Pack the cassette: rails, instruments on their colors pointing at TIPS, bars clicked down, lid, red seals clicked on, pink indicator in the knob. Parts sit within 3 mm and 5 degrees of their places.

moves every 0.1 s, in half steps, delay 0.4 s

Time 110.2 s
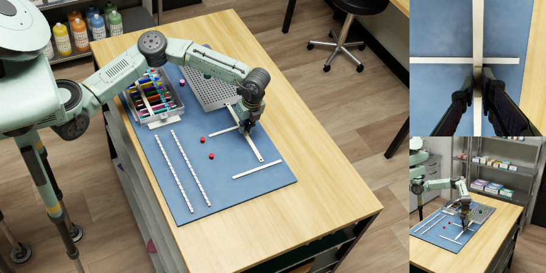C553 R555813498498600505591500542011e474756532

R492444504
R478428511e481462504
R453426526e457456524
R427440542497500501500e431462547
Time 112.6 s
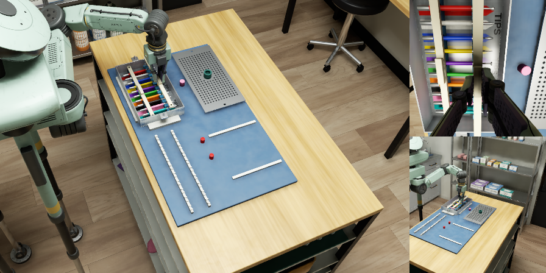C553 R474802545500600500591500542011e387756559

R500508500
R500516500
R500522500
R500520500
R500520500
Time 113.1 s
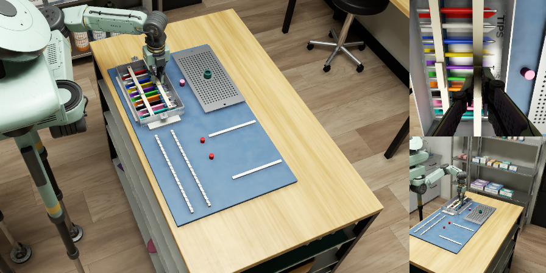C553 R474802545500600501591500542011e386757559

R500518500
hold
R500504500
R500502500
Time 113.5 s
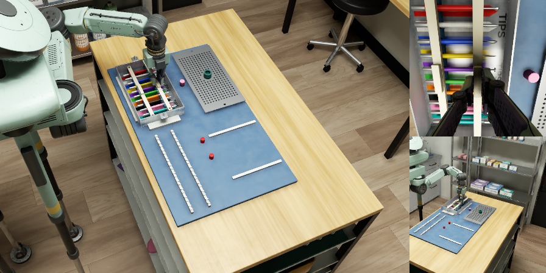C553 R474807545499600501591500542011e386759559

hold
hold
R500508500
R500516500
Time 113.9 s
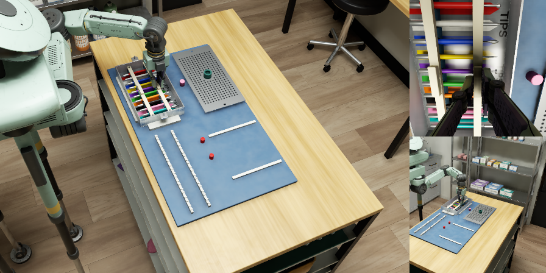C553 R474808545500600500591500542011e386760560

R500524500e497502501
R500528500e497504501
R500528500
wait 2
R500520500
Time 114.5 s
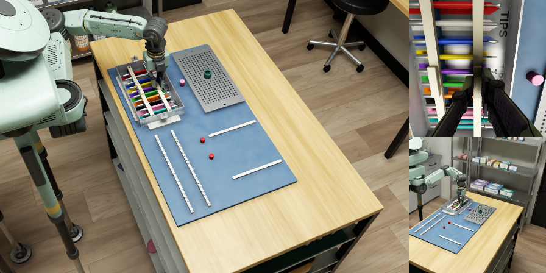C553 R474809545500600501591500542011e386759559

R500512500
R500504500
R500498500
R500496500
hold
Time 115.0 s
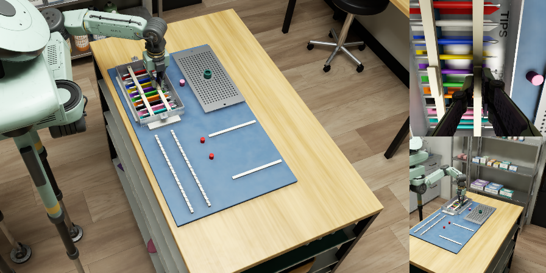C553 R474809545500600501591500542011e386760559

hold
R500496500500500500510
hold
hold
hold
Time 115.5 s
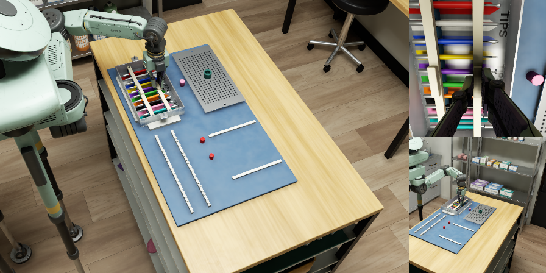C553 R474809545500600501591500542011e386760559

R500502500
hold
hold
R502488501
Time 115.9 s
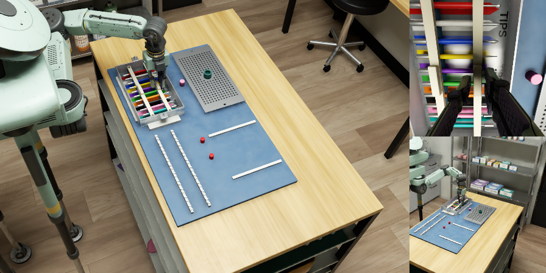C553 R474808545500600501591500542021e386760559

R508472503
R528454512
R553448522e555464501
R579454533
R595470542
R603486544e601492504
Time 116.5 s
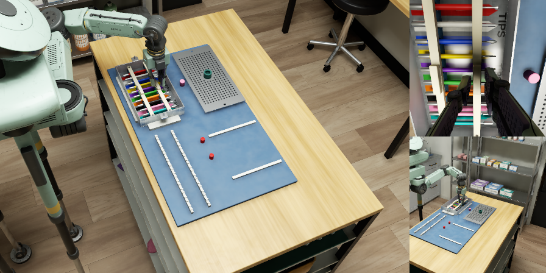C553 R475805546500600501591500542021e388758559

R607496545500500500525e605494500
R606504544e603502496
R606514544e601510492
R595530542e590518489
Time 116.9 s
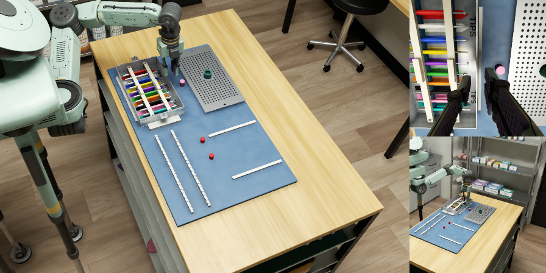C553 R494796554499600500591501542021e406753561

R580540536e574524491
R550542522e545522495
R522534510
R505522503
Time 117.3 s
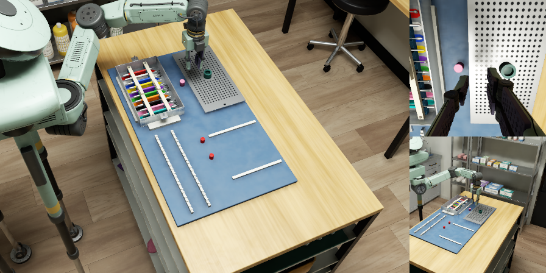C553 R515798563499600499591501542040e427754559

R502508501
hold
hold
R500506500
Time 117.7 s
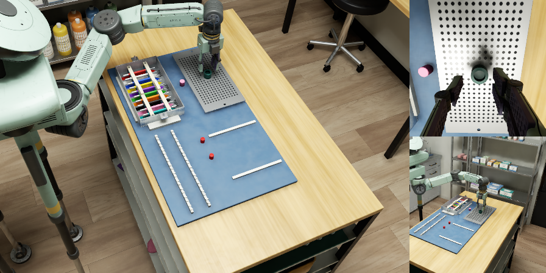C553 R522805566499600500591501542046e433758558

R500514500
R502524501
R502532501
R501530498
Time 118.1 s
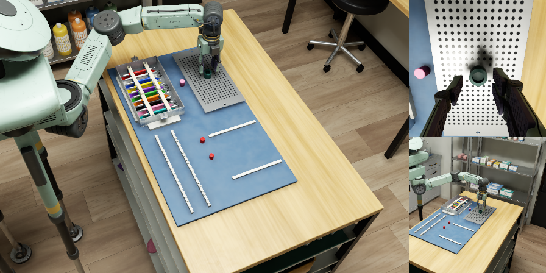C553 R522806566500600500591500542046e433758558

R500522500500500500460
R500510500500500500460
R500506500500500500460
R500502500500500500461
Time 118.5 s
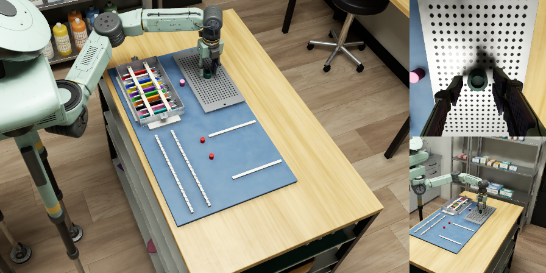C553 R522811566500600500591500542046e433762559

hold
hold
R500488500
R498470499e498482496
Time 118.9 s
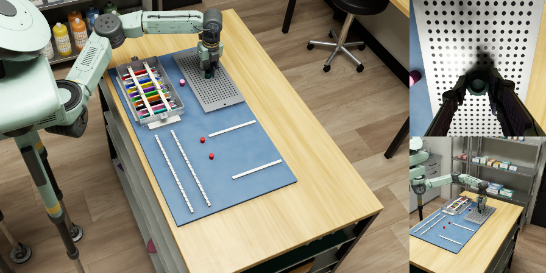C553 R522813566500600500591500542031e433762559

R492438494e493462493
R478414490
R452414479
R424430469e429464504
